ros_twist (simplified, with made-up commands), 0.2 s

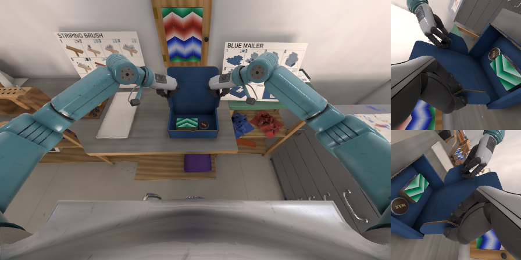R 557 -86 187, 41 1 -91, 19 98 9, 7, tips 15 24 123, 21 42 122, 4 51 123. L 554 108 187, 41 1 -91, -22 97 -9, 3, tips 16 -27 123, 20 -41 122, 5 -50 123. Base. Head 0 57. Camera 115 0 583, 54 0 -84, 0 -100 0

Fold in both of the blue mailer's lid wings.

right_twist: {linear: {x: -0.023, y: 0.002, z: -0.009}, angular: {x: -0.01, y: -0.13, z: 0.00}}
right_gripper: {position: 0.000}
right_thumb: {thumb_x: 0.003, thumb_y: 0.017, thumb_z: -0.004}
right_index: {index_x: -0.003, index_y: -0.010, index_z: -0.001}
right_middle: {middle_x: 0.000, middle_y: -0.019, middle_z: 0.002}
left_twist: {linear: {x: -0.021, y: -0.004, z: -0.011}, angular: {x: 0.00, y: -0.13, z: 0.00}}
left_gripper: {position: 0.000}
left_thumb: {thumb_x: 0.001, thumb_y: -0.011, thumb_z: -0.001}
left_index: {index_x: -0.002, index_y: 0.008, index_z: -0.003}
left_middle: {middle_x: 0.000, middle_y: 0.011, middle_z: 0.001}
cmd_vel: {linear: {x: 0.000, y: 0.000}, angular: {z: 0.00}}
head: {pan: 0.00, tilt: 0.00}
